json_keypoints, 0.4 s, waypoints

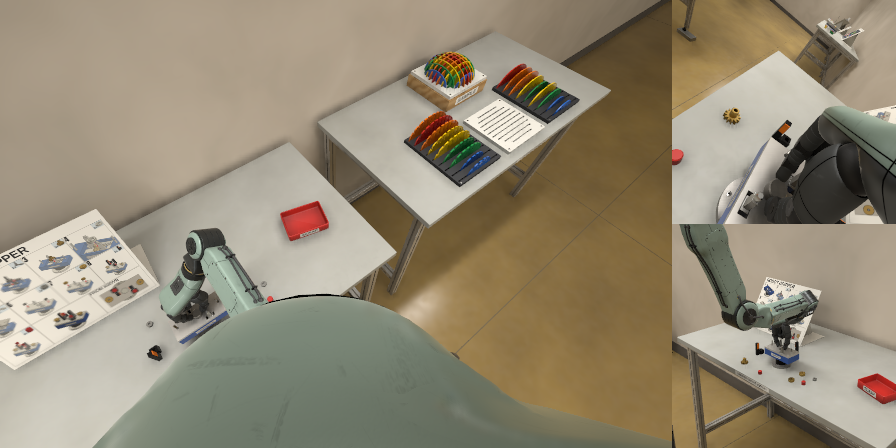R 421 342 98, -1 2 -100, -49 87 3, 10, tips 20 35 149, 22 74 150, 8 53 87, -13 48 77. Base. Camera 99 -10 988, 53 -8 -85, -15 -99 0
{"arm": {"points": [422.5, 339.4, 218.0, 428.3, 329.1, 97.6, 413.7, 354.9, 98.4], "thumb": [19.7, 34.7, 148.5], "index": [21.7, 74.2, 149.9], "middle": [8.0, 52.9, 86.6], "ring": [-13.2, 48.5, 76.9]}, "base": [0.0, 0.0, 0.000]}

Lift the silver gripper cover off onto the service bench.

{"arm": {"points": [421.7, 339.5, 222.9, 425.1, 333.4, 102.6, 415.3, 350.9, 103.2], "thumb": [21.0, 51.9, 143.5], "index": [23.7, 57.7, 143.9], "middle": [8.2, 52.9, 80.5], "ring": [-13.2, 48.5, 71.9]}, "base": [0.1, 0.0, -0.001]}
